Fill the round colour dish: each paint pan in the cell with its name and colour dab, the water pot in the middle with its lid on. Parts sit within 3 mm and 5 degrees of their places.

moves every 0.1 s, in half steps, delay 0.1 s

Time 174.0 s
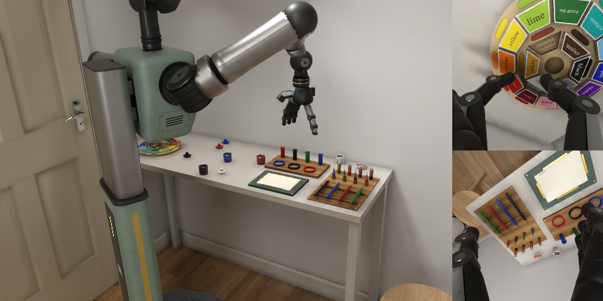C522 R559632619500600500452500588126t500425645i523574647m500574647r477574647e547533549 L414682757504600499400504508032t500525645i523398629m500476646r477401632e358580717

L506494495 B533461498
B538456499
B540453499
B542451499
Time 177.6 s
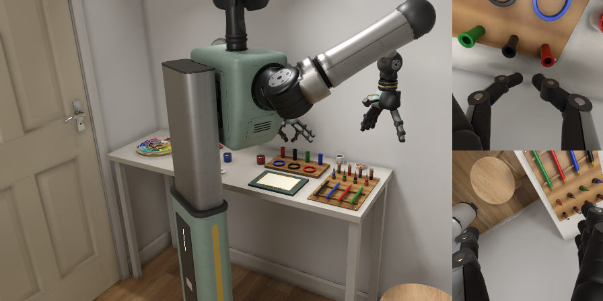C522 R622632594500600500453500588126t500425645i523574647m500574647r477574647e608533525 L562675696509599513410503544012t500515645i523398630m500486646r477398629e493574713

L613498446506514495500e618498466
L613496446504514496500
L614496444506514495500
L610498446506512495500
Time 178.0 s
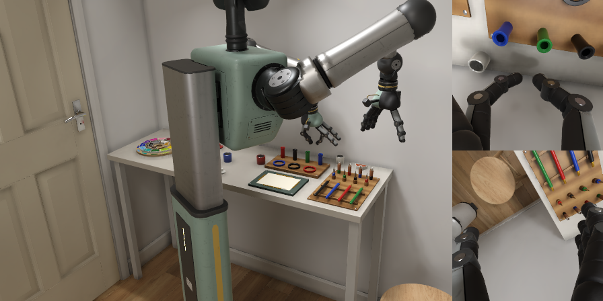C522 R622632594500600500453500588126t500425645i523574647m500574647r477574647e608533525 L587675685514598516415503553013t500516645i523398629m500486646r477398629e517574704

L611502447506514495500
L611510447506514495500e594510428
L613526446506514495500
L611542447506514495500
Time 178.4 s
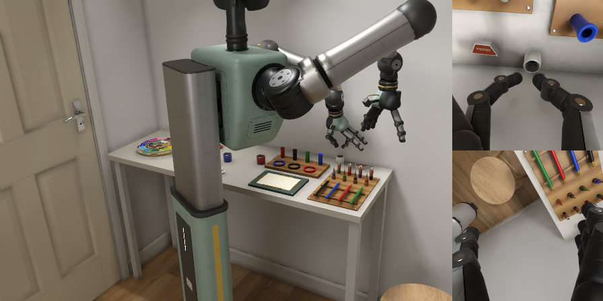C522 R622632594500600500453500588126t500425645i523574647m500574647r477574647e608533525 L613677674519596519421503561013t500516645i523398629m500486646r477398629e538577689

L604554451504514496500
L595552456504512496500
L571540468503510494500
L542524481503508494500
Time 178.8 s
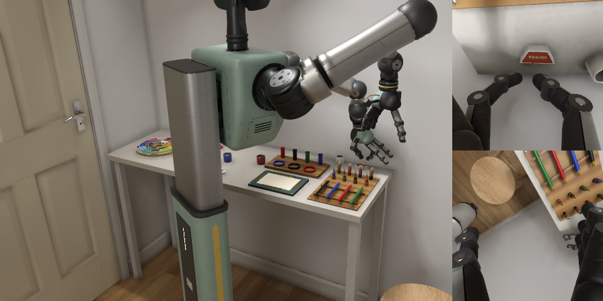C522 R622633594500600500453500588126t500425645i523574647m500574647r477574647e608533525 L634688664522596519427503568013t500516645i523398629m500485646r477398629e553587668

L516510494
R496498501
hold
hold
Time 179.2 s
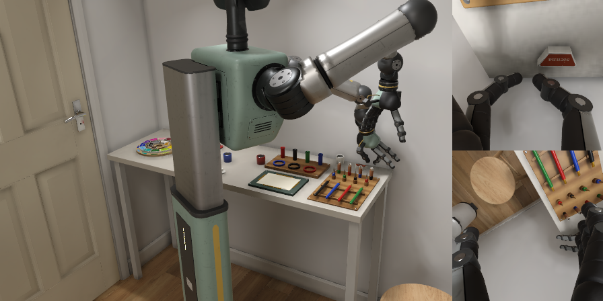C522 R622632594500600500453500588126t500425645i523574647m500574647r477574647e608533525 L636690663524595520428504570013t500516645i523398629m500485646r477398629e554588665

hold
hold
L496500501
L493500504
hold
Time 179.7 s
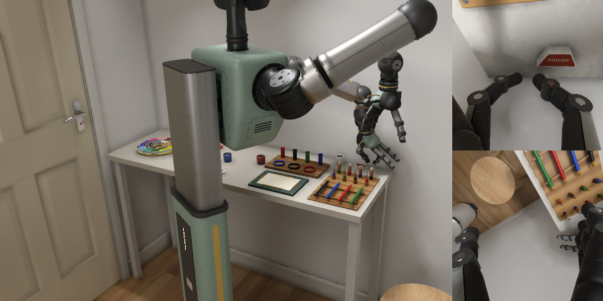C522 R622633594500600500453500588126t500425645i523574647m500574647r477574647e608533525 L636690663524595520428504570013t500516645i523398629m500485646r477398629e553588666

hold
hold
L500510500
L501522501
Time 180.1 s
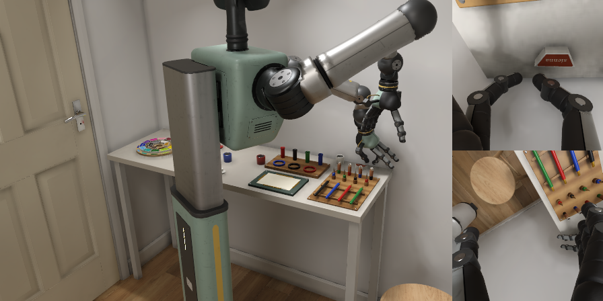C522 R622632594500600500453500588126t500425645i523574647m500574647r477574647e608533525 L636691664524595520428504570013t500516645i523398629m500485646r477398629e553589666

L500526503500502500500
L496520501499500501500
L488510490496494504500
L482500481494486505500
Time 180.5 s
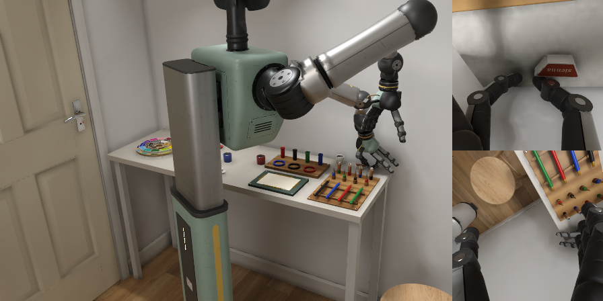C522 R622633594500600500453500588126t500425645i523574647m500574647r477574647e608533525 L636696663522596519427504569013t500516645i523398629m500485646r477398629e554592663

L477496478493482507500
L474498480491482508500
L474498483491484508500
L472498485490484507500
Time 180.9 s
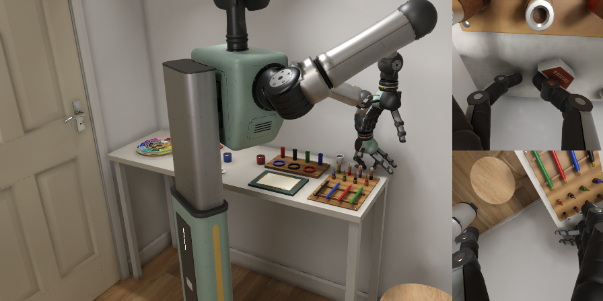C522 R622633594500600500453500588126t500425645i523574647m500574647r477574647e608533525 L631695659515598515419503558013t500516645i523398629m500485646r477398629e554593662

L470498484490484507500e500498503
L469496487491484505500
L483494491494490503500
L494490497
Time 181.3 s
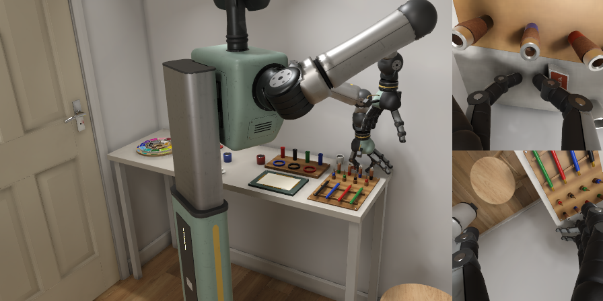C522 R622633594500600500453500588126t500425645i523574647m500574647r477574647e608533525 L626695656510599511413504549013t500516645i523398629m500485646r477398629e553592664

L500476497
L499464499
L497472500
hold
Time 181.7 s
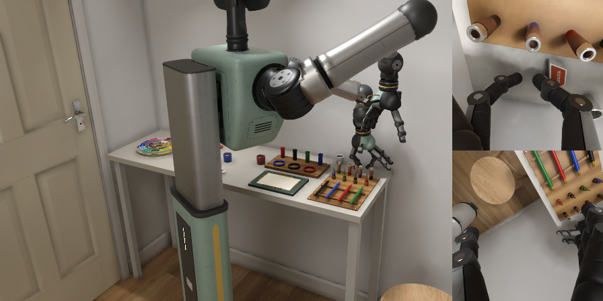C522 R622633594500600500453500588126t500425645i523574647m500574647r477574647e608533525 L627690655510599511413504549013t500516645i523398629m500485646r477398629e553589666

L497498500
hold
L494498503499498501500t500503500m500498500
L480490513493486504500t500506500m500494500
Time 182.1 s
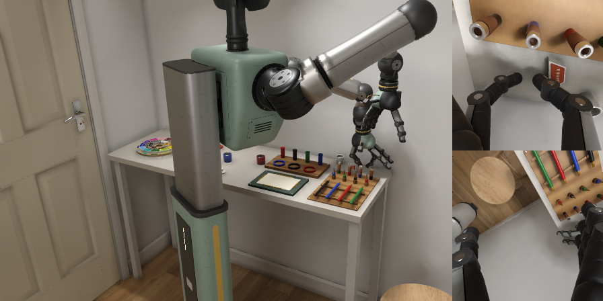C522 R622633594500600500453500588126t500425645i523574647m500574647r477574647e608533525 L626690656509599510413503549014t500516645i523398629m500485646r477398629e553589666

L462486527485474508500t500509500m500491500
L457492533483470508500t500509500m500492500
L460500528484474506500t500506500
L477502516490484504500
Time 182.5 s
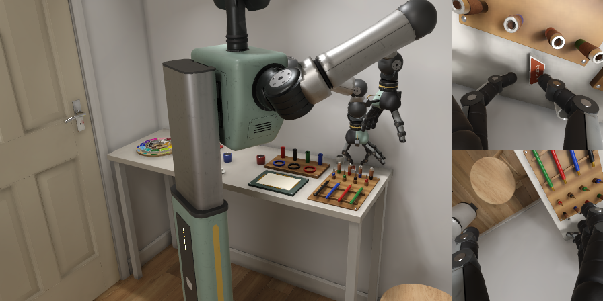C522 R622632594500600500453500588126t500425645i523574647m500574647r477574647e608533525 L619689661503600500405503530031t500525645i523398629m500477646r477398629e548590674

L490500504
hold
hold
hold
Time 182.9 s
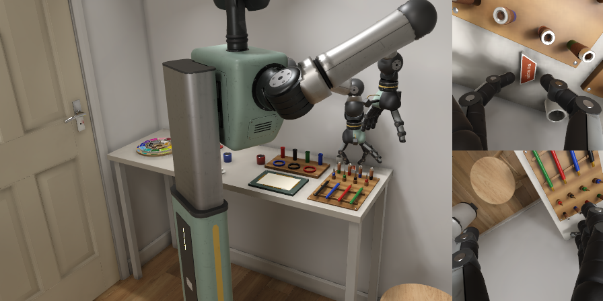C522 R622633594500600500453500588126t500425645i523574647m500574647r477574647e608533525 L618689662503600499404503528033t500526645i523398629m500476646r477398629e548591675

hold
L497518500t500497500m500503500
L497534500501502499500t500495500m500504500
L494530500m500504500
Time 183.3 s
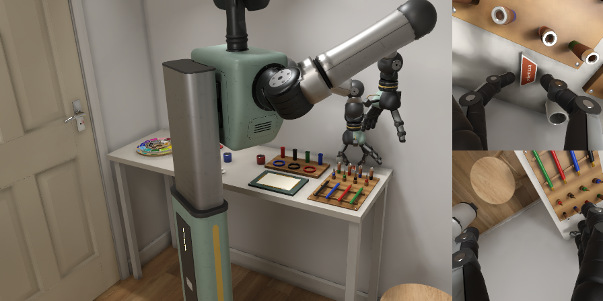C522 R622632594500600500453500588126t500425645i523574647m500574647r477574647e608533525 L618693662503600499404503528029t500524645i523398629m500478646r477398629e548593674

L496516501t500496500m500504500
L497504500t500496500m500504500
Lt500496500m500504500
Lt500496500m500504500
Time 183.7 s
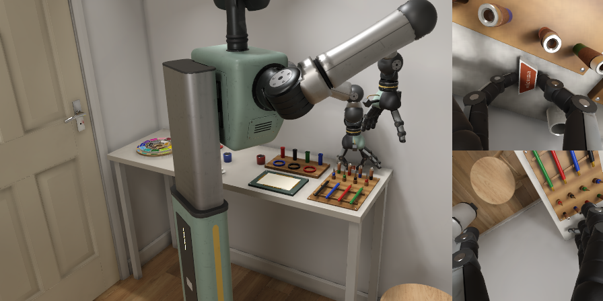C522 R622633594500600500453500588126t500425645i523574647m500574647r477574647e608533525 L618695662503600499404503529021t500520645i523398629m500481647r477398629e548594673

L497496500t500499499m500503499
L497484500t500496498i500503503m500507497r500503503
L497470500i500506505m500508497r500506505
L494450500t500494498m500508497
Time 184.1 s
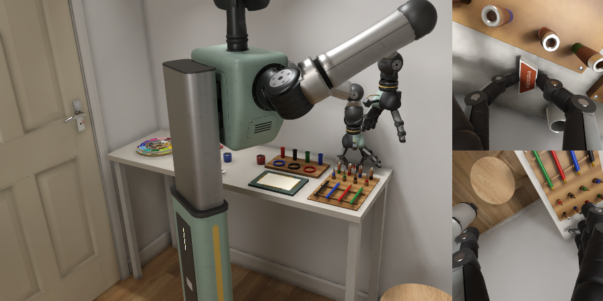C522 R622633594500600500453500588126t500425645i523574647m500574647r477574647e608533525 L618692662503600499404503529019t500519644i523400631m500483646r477400631e548592675

L489434502i500506505r500506505e489460524
L465434513500504500500t500495499i500506505r500506505e475446544
L439442526500508500500i500507505r500507505e459436562
L410452538500512500500i500506504r500507505e436442578
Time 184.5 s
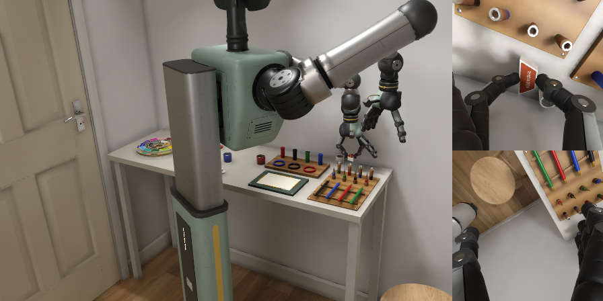C522 R622633594500600500453500588126t500425645i523574647m500574647r477574647e608533525 L611679665504600500405504531019t500519645i523407637m500483646r477407637e541581685

L392460545500512500500e420460584
L382470551499512501500i500504502r500505503e403478580
L383478550499514501500i500504502r500503502e401484569
L386486550500514500500i500504502e398486560
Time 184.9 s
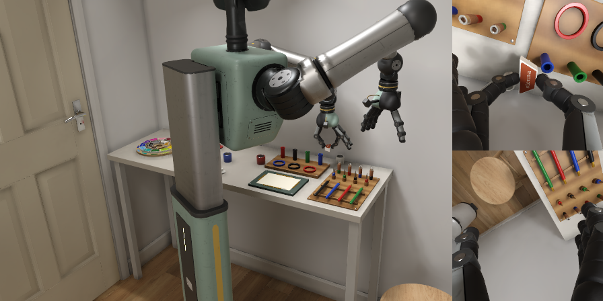C522 R622632594500600500453500588126t500425645i523574647m500574647r477574647e608533525 L587672675504600499409504540019t500519645i523413641m500483646r477413641e520574703

L386494547500512500500i500504502r500502501
L387496549500512503500
L386498550500514503500
L386500550500514500500
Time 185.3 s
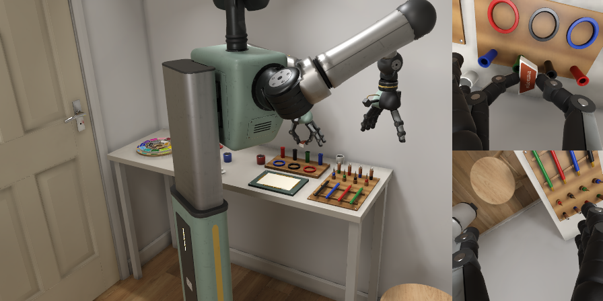C522 R622632594500600500453500588126t500425645i523574647m500574647r477574647e608533525 L562672686503600498413504549019t500519645i523417642m500483646r477415642e495573713

L386500547500512500500i500501501m500507498r500502501
L385498549501512501500
L392498545501512501500
L437498525
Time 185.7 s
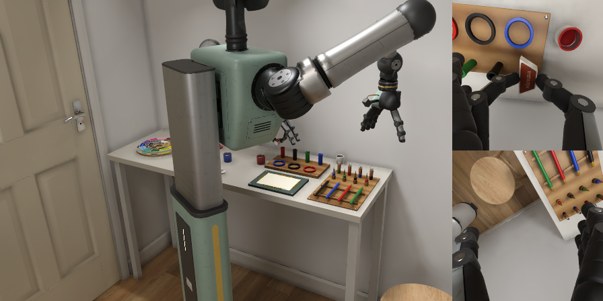C522 R622632594500600500453500588126t500425645i523574647m500574647r477574647e608533525 L537672696503600498418504557019t500519645i523417643m500483646r477417643e468575714

L480498508
hold
hold
hold
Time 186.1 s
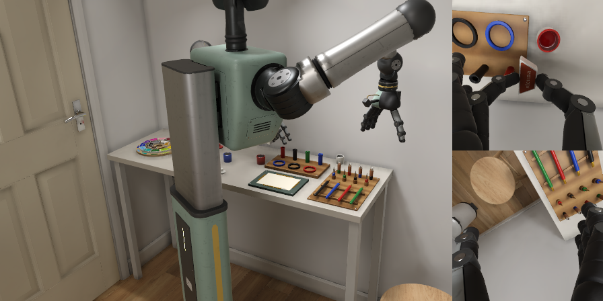C522 R622633594500600500453500588126t500425645i523574647m500574647r477574647e608533525 L535672698503600498419504558019t500519645i523418643m500483646r477417643e465575714

L497498497
L497498494
Le506492500
hold
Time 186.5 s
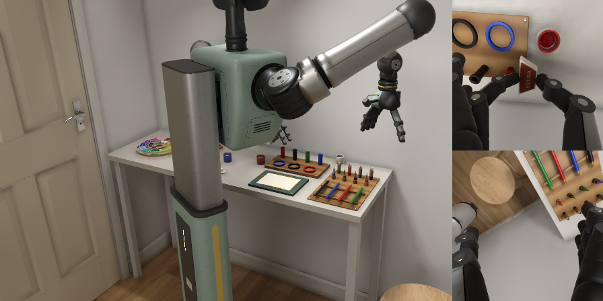C522 R622632594500600500453500588126t500425645i523574647m500574647r477574647e608533525 L534672697503600498418504558019t500519645i523418643m500483646r477417643e465574714

hold
hold
hold
L451496518500506500500
L402496538500512500500
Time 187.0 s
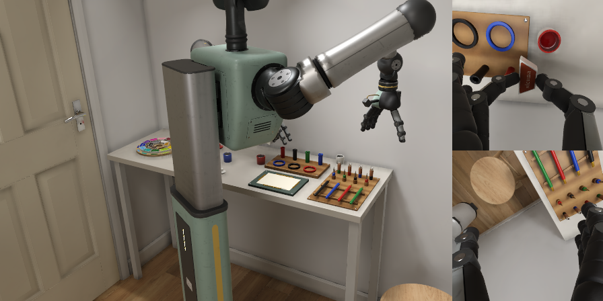C522 R622633594500600500453500588126t500425645i523574647m500574647r477574647e608533525 L534672698503600498419504558019t500519645i523418643m500483646r477417643e461574713

L380496547500512500500
L380498550501512501500
L383498550501512501500
L386498547501514501500
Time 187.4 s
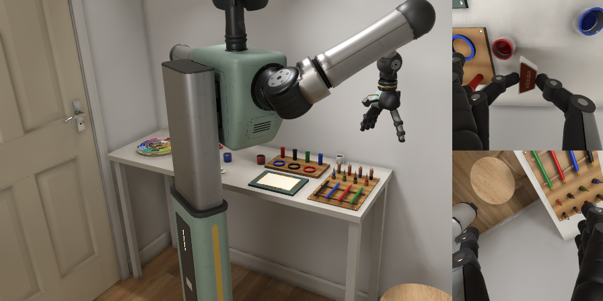C522 R621632594500600500453500588126t500425645i523574647m500574647r477574647e608533525 L509672708502600497425504566019t500519645i523418643m500483646r477417643e435578704

L387498546501514501500
L386498547501512501500e427480450
Re500498503 L383498547500512500500e441454453
L385496549501514501500e454454458
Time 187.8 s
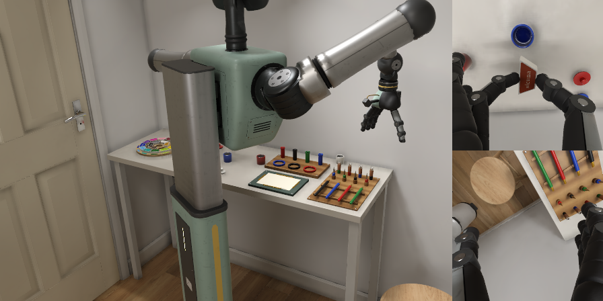C522 R622632594500600500453500588126t500425645i523574647m500574647r477574647e608533525 L484672719502600497431504573019t500519645i523418643m500483646r477417643e418574692

L386496550501514501500e458466460
L389496547503514500500e473466468
L386496547501512501500e477470472
L386496547501512501500e481480476
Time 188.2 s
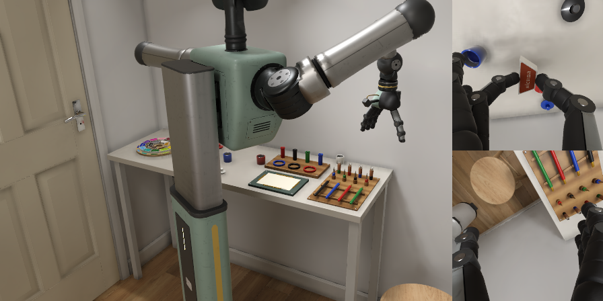C522 R622632594500600500453500588126t500425645i523574647m500574647r477574647e608533525 L459672729501600497439504579019t500519645i523418643m500483646r477417643e410566684

L389498547500514500500e491486487
L383500547501514501500e496486493
L387506546501512501500e503496503
L387516546501512501500
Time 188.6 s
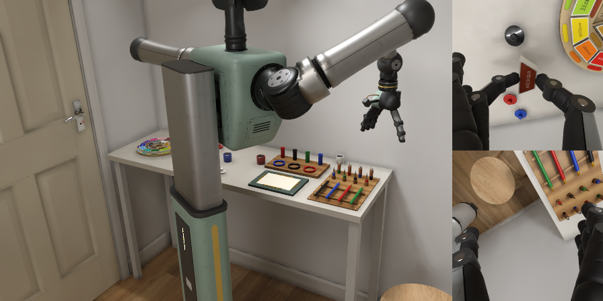C522 R622632594500600500453500588126t500425645i523574647m500574647r477574647e608533525 L434672740501600496447504585019t500519645i523418643m500483646r477417643e409564682

L389536547501514499500
L392552545501514501500
L413554536501510501500
L438550524501508501500
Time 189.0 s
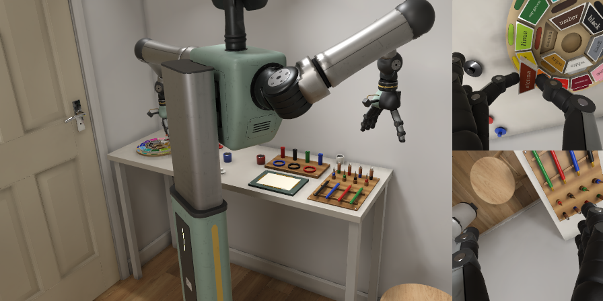C522 R622632594500600500453500588126t500425645i523574647m500574647r477574647e608533525 L411681750501600496455504589019t500519645i523418643m500483646r477417643e416569690

L465534513
L487520504
L497508497
L499500496
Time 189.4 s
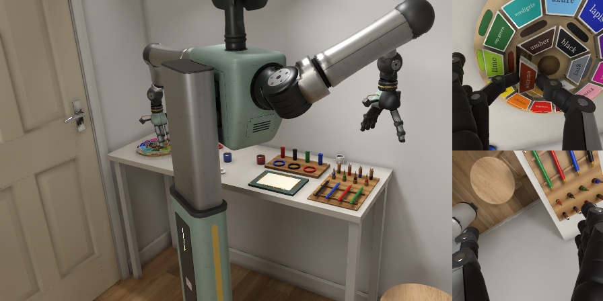C522 R622632594500600500453500588126t500425645i523574647m500574647r477574647e608533525 L404688753500600496458504591019t500519645i523418643m500483646r477417643e419572693

hold
hold
L500498497500502500500
L499500496499502499500
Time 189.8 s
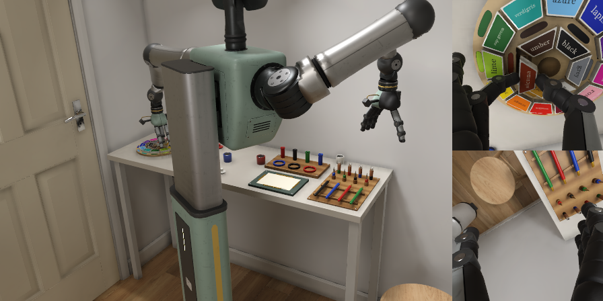C522 R622632594500600500453500588126t500425645i523574647m500574647r477574647e608533525 L404688753500600496458504591019t500519645i523418643m500483646r477417643e419572693

L499510490489500494500
L498516486481498491500
L500512492485500495500
L500506497
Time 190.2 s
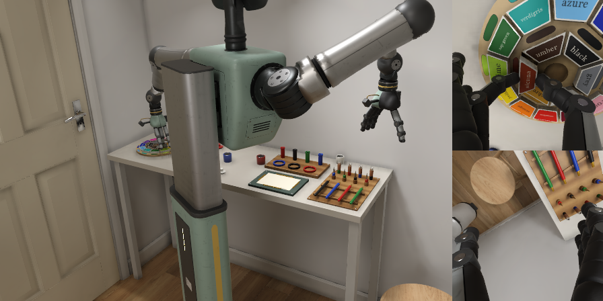C522 R622632594500600500453500588126t500425645i523574647m500574647r477574647e608533525 L404691751504599486458514590019t500519645i523418643m500483646r477417643e426577699

L499504496
L497504494
L499502496504500502500e497492500
L500500497508500503500e488482492
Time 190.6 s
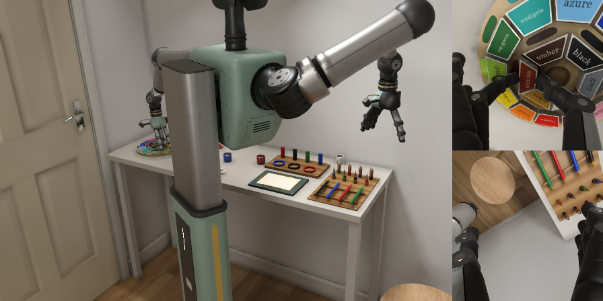C522 R622632594500600500453500588126t500425645i523574647m500574647r477574647e608533525 L404693751504599487458513590019t500519645i523418643m500483646r477417643e426576699

L499502496513500505500
L502502496514500506500
L502500496510500505500
hold
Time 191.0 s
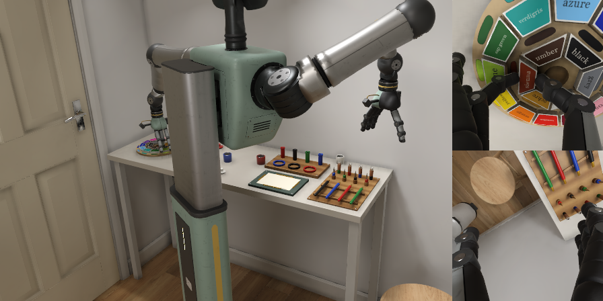C522 R622632594500600500453500588126t500425645i523574647m500574647r477574647e608533525 L404693751500600495458504591019t500519645i523418643m500482646r477417643e421573695

hold
L501500499t500497499m500506498r500501500
Lt500499500m500502500
L500502497t500501500m500499500r500499500
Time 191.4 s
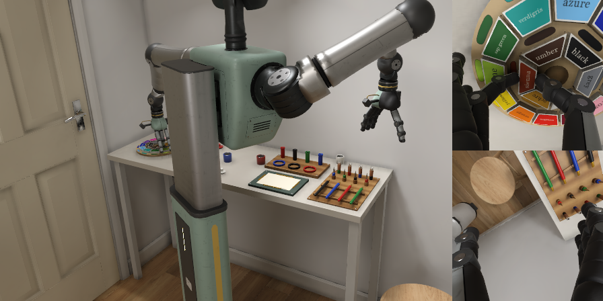C522 R622632594500600500453500588126t500425645i523574647m500574647r477574647e608533525 L404693751500600496458504591019t500519645i523418643m500482647r477418643e421572695

Lr500499500
L499500499t500502500m500500499
L499496501t500502500m500500499
L499484501t500505501m500498500
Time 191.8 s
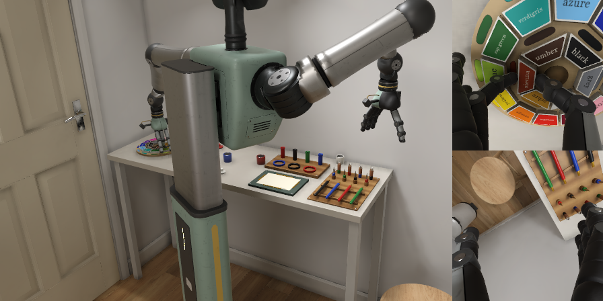C522 R622633594500600500453500588126t500425645i523574647m500574647r477574647e608533525 L404693751500600496458504591022t500519644i523418643m500480646r477416643e421573695

L500470497t500506501m500496500
L514458482500508497500t500504500
L530450465503518494500t500503500i500491495r500492495
L554458440505528490500i500487492m500499500r500488492
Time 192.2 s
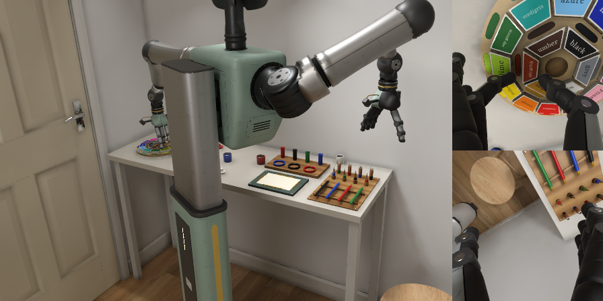C522 R622632594500600500453500588126t500425645i523574647m500574647r477574647e608533525 L407686748502600496464504593030t500524645i523416643m500477646r477415642e416566690

L575472418505536487500i500484489r500485489
L589488408503542486500t500501500i500488491r500488491e459466443
L591496406502542485500r500492493
L591500406501540483500i500496496r500495496
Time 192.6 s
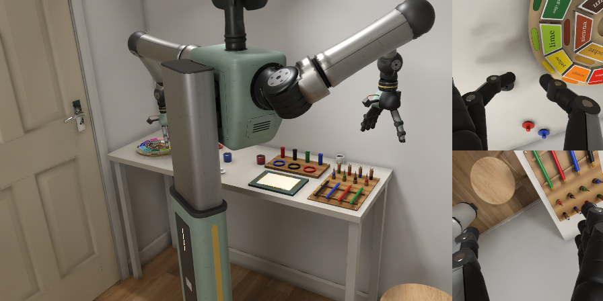C522 R622633594500600500453500588126t500425645i523574647m500574647r477574647e608533525 L425682730511599498493503600031t500525645i523400632m500476647r477400631e407557677

L589500405498540483500
L591500404496542484500i500498498e491488481
L588498406496542484500i500496496e494494487
L591498406496540484500i500496496e496500496
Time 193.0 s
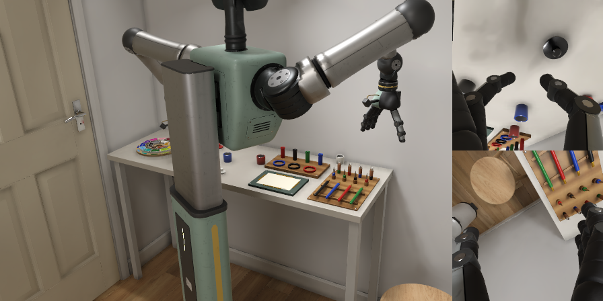C522 R622633594500600500453500588126t500425645i523574647m500574647r477574647e608533525 L445682710521597491524504597032t500525645i523401632m500476647r477398629e405554673

L589500408495540486500e501504507
L592502405492542485500i500496496e510510520
L592506408492540485500i500496496e518518532
L588516412491540487500e525528545
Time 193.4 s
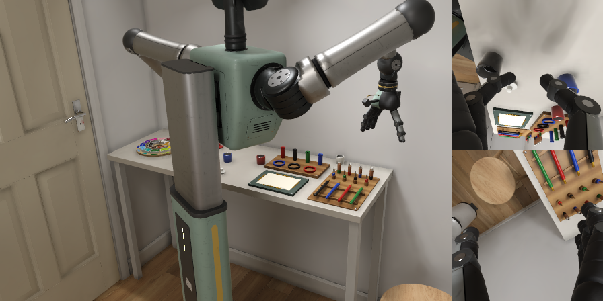C522 R622633594500600500453500588126t500425645i523574647m500574647r477574647e608533525 L466683690526594480552503585032t500525645i523402633m500476647r477398629e407556676

L579524420492538488500
L559522440495530491500i500496496
L537514461496520496500
L517506480497510497500
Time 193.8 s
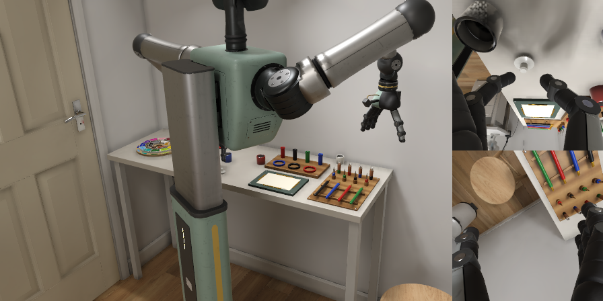C522 R622633594500600500453500588126t500425645i523574647m500574647r477574647e608533525 L479687677526591469571503571032t500525645i523402633m500476647r477398629e413562686

L503500492499504499500i500496496
hold
hold
L499500499
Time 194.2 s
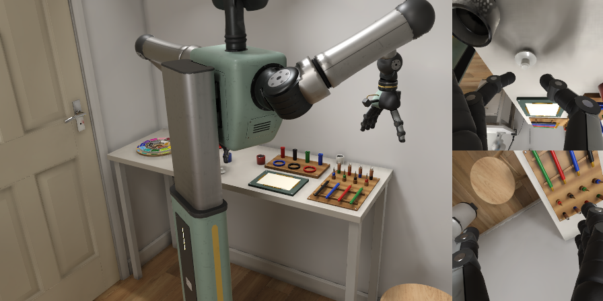C522 R622632594500600500453500588126t500425645i523574647m500574647r477574647e608533525 L479687676526591468572503569032t500525645i523402633m500476647r477398629e414562687

Li500496496
L499510496t500497500i500495496m500503500
L495528491t500495500m500505500
L495534488501500501500
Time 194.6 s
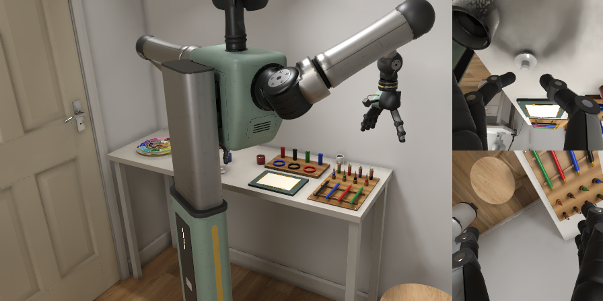C522 R622632594500600500453500588126t500425645i523574647m500574647r477574647e608533525 L479691675526591468572503569028t500524645i523400632m500478647r477398629e415564688

L497522494t500495500m500505500
L500510497t500495500m500505500
Lt500495500m500505500
L497498497t500495500m500505500
